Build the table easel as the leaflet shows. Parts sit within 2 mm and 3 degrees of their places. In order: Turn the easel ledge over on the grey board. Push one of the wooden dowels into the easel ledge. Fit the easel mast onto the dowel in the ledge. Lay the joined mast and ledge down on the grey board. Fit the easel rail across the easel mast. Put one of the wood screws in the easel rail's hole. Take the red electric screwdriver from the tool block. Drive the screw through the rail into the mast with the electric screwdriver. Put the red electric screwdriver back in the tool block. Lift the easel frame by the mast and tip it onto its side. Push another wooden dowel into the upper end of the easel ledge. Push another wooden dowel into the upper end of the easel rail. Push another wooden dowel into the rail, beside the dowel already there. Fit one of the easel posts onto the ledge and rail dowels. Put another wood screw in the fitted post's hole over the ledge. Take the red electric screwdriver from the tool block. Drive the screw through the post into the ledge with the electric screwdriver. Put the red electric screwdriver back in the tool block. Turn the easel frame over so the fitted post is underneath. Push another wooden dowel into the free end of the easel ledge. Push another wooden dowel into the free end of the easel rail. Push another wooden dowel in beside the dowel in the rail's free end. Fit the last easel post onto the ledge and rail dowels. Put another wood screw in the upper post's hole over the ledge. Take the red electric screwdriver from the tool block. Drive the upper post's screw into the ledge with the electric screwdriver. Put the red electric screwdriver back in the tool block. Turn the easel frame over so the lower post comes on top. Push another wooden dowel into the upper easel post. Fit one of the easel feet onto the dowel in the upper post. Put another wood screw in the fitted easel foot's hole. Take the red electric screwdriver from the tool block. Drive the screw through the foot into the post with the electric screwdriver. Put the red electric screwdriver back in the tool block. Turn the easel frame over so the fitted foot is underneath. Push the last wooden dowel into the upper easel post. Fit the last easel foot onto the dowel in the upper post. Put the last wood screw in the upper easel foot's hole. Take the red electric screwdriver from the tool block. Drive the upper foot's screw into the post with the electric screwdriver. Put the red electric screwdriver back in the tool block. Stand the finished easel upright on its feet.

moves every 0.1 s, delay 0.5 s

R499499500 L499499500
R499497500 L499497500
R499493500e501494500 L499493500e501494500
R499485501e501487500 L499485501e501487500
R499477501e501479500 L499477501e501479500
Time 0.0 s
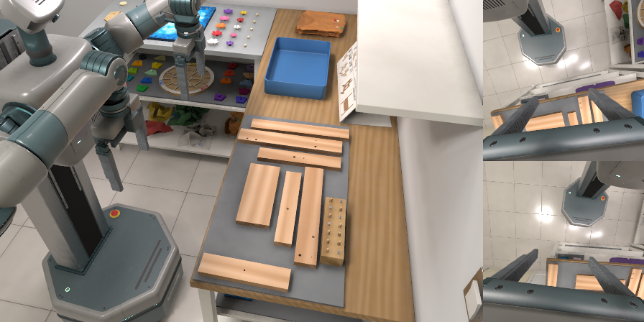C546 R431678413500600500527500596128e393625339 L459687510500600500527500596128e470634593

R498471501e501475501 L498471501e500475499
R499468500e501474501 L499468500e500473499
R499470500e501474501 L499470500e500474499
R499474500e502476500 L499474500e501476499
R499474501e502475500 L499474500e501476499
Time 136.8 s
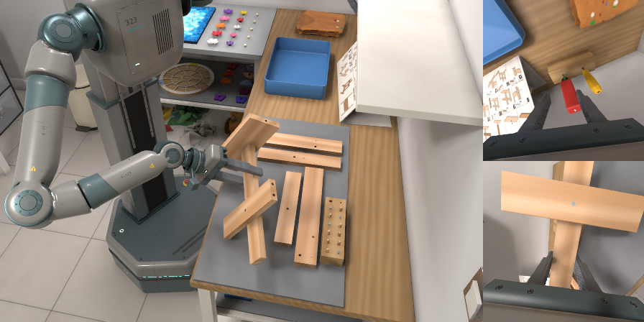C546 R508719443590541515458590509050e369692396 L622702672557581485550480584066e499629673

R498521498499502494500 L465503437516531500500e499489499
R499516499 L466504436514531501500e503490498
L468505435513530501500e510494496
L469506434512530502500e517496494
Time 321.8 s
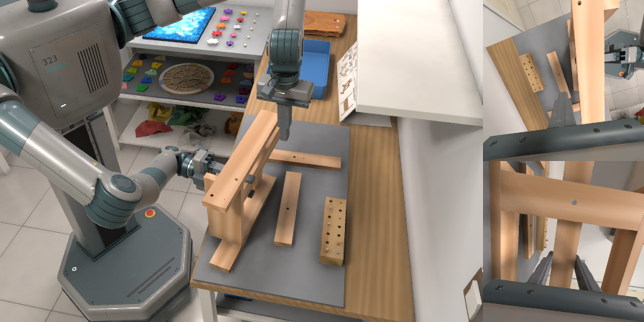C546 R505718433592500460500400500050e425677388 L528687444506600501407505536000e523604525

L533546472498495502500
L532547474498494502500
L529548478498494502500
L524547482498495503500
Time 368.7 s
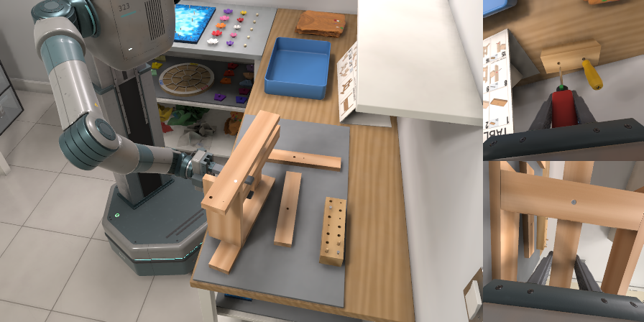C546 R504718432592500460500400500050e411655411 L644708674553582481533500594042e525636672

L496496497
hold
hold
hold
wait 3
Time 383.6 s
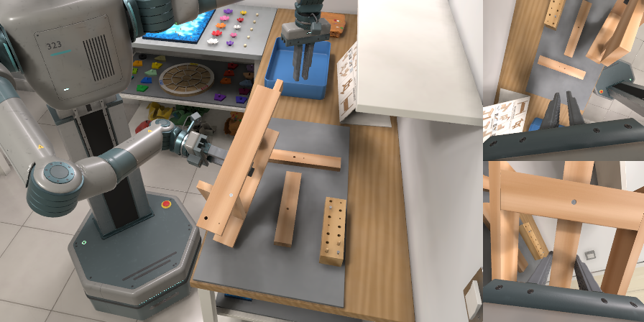C546 R503693429592515465492417444050e395663384 L541680509499600500404499470017e521633589

R495480489534500493500 L509529447510507497500
R495485491534500493500 L507530448510508497500e519502427
R495489490535500493500 L506530448509509498500
R495495490535500493500 L505530447508510499500
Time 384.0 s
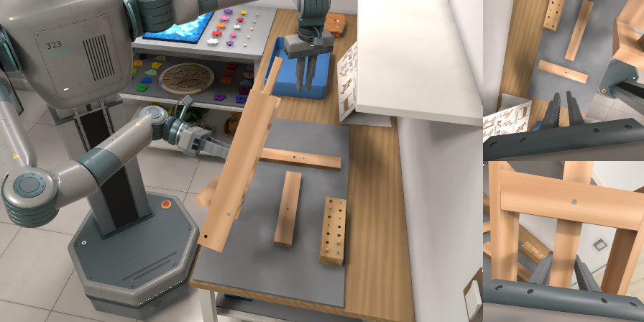C546 R503683425594523474488451414050e385665377 L544686497501600507403503475017e529632575

R495498489535500493500 L504528446507511499500
R495504490535500493500 L504526443505511500500
R495507490535500494500 L504524442502511501500
R494513490535500494500 L506520440500510502500
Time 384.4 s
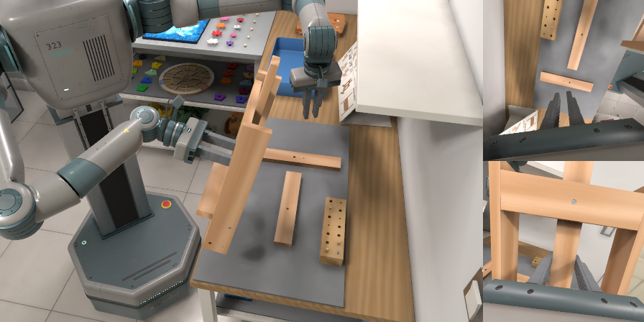C546 R502679421595526485486494401050e376671375 L547697478504598519401507485017e537632550

R495516490534500494500 L508517439497509502500
R495521490534500494500 L510514437495508502500
R495525490535500494500 L511513436493508502500
R495529491535500494500 L512513437492507503500
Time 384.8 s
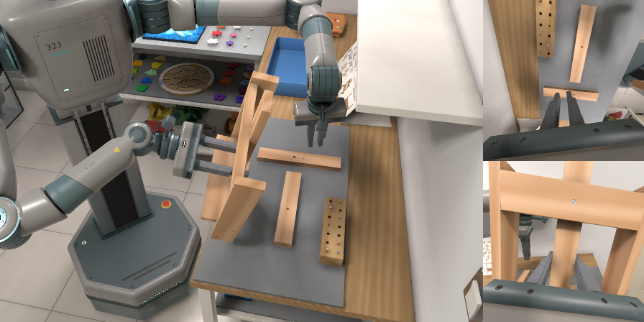C546 R501681417597524496487539409050e365683376 L550707459506596526400507498017e539636526

R495533491536500494500 L514514437491507503500
R496537492535500494500 L515516438490506503500
R496540493535500495500 L516520440489506502500
R496541494532501495500 L514528448488505502500
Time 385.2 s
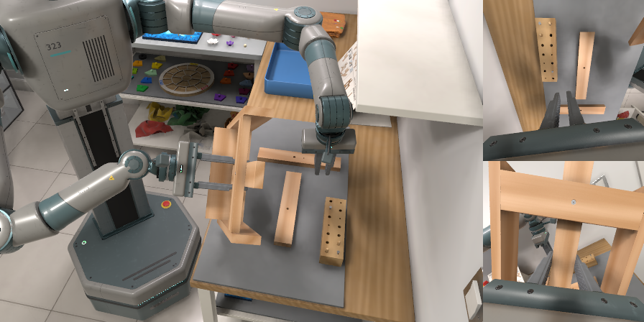C546 R501689413598517506491575434050e356696381 L554713437505597522400504508017e536639506

R497539497528501496500 L512533457488505502500
R498534499518501497500 L507536474491503501500
R498527501 L504532487494502500500
R498515501 L501521497
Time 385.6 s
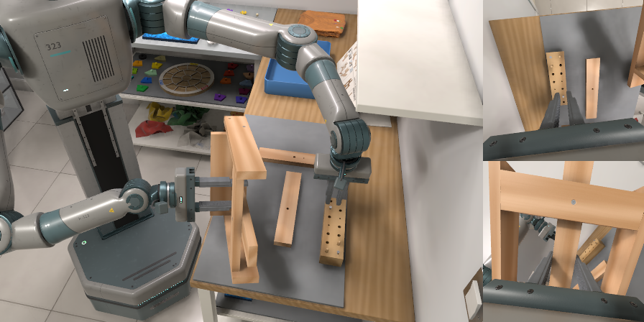C546 R500702410599506512497596474050e349709390 L559720415502599512401500515017e530644488

hold
hold
L498497501499500500500
hold
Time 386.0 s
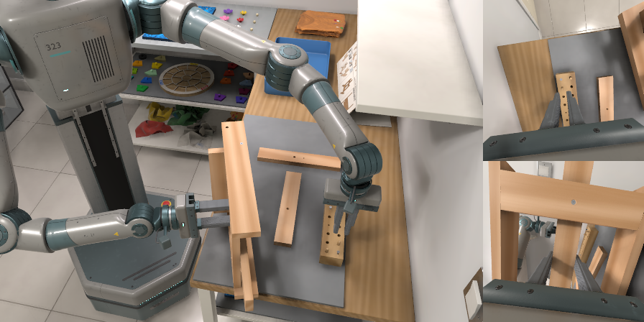C546 R500716409599500511500600500050e347715396 L563732404500600502402499520017e524651478

hold
hold
hold
hold
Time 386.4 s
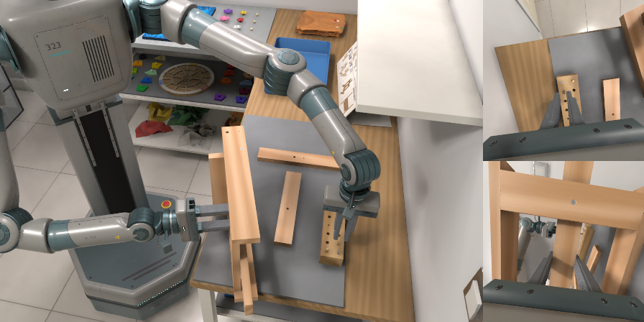C546 R499718409599500511500600500050e347715397 L563735403500600500402500520017e524652478

L497497501
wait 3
L497506501
L497515501
L497520502
L497517501
L497510501
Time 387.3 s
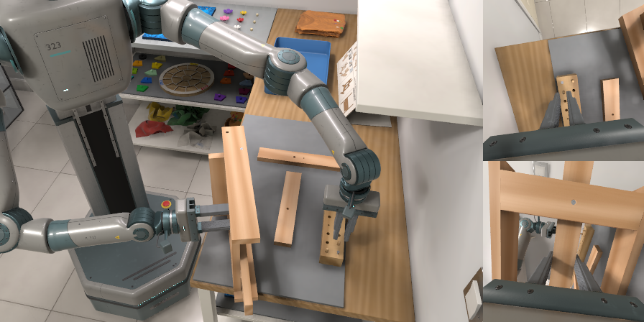C546 R499718409599500511500600500050e347715397 L563734403500600500402500520017e524652478

hold
hold
hold
L498498501500500500483
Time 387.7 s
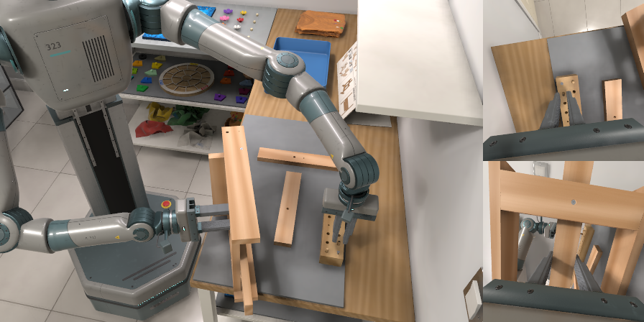C546 R499718409599500511500600500050e347715397 L563740403500600500402500520017e522655477

hold
hold
hold
L498496502
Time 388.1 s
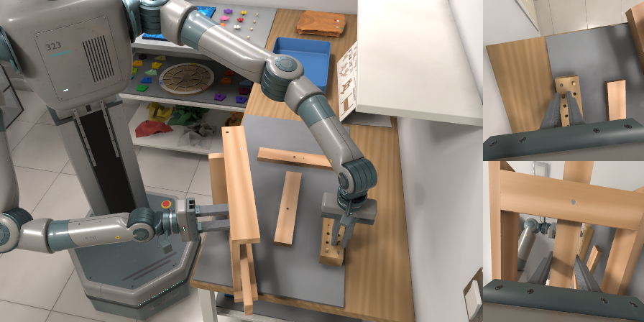C546 R499718409599500511500600500050e347715397 L563742403500600500402500520017e522656477

L498486502
L497473503
L490458508502500500500
L481450516505499500500
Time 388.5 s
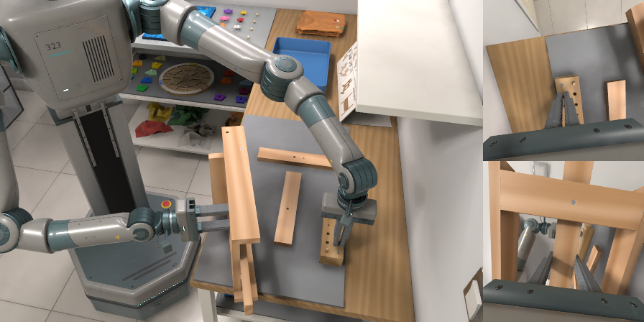C546 R499718409599500511500600500050e347715397 L563742403500600500402500520006e522656477

L470450525508499500500
L462453531509498500500e514475523
L456458534510497501500e512475522
L454460535509496501500e510479520
